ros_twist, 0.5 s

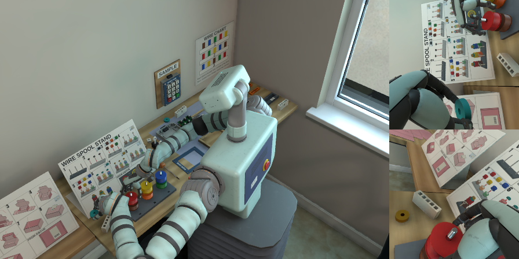R 410 163 90, -16 27 -95, 87 50 0, 40, tips 12 3 105, 12 75 106, 5 37 56. L 391 374 233, 46 39 -80, -64 76 0, 17, tips 12 -18 105, 13 -60 105, 6 -37 56. Base. Camera -379 940 1441, 39 -63 -67, -85 -52 0

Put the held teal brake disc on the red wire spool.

right_twist: {linear: {x: -0.001, y: 0.002, z: 0.000}, angular: {x: 0.00, y: 0.00, z: 0.00}}
right_gripper: {position: 0.040}
right_thumb: {thumb_x: 0.000, thumb_y: 0.002, thumb_z: 0.000}
right_index: {index_x: 0.000, index_y: 0.000, index_z: 0.000}
right_middle: {middle_x: 0.000, middle_y: 0.000, middle_z: 0.008}
left_twist: {linear: {x: 0.000, y: 0.000, z: 0.000}, angular: {x: 0.00, y: 0.00, z: 0.00}}
left_gripper: {position: 0.002}
left_thumb: {thumb_x: 0.000, thumb_y: 0.000, thumb_z: 0.000}
left_index: {index_x: 0.000, index_y: 0.000, index_z: 0.000}
left_middle: {middle_x: 0.000, middle_y: 0.000, middle_z: 0.000}
cmd_vel: {linear: {x: 0.000, y: 0.000}, angular: {z: 0.000}}
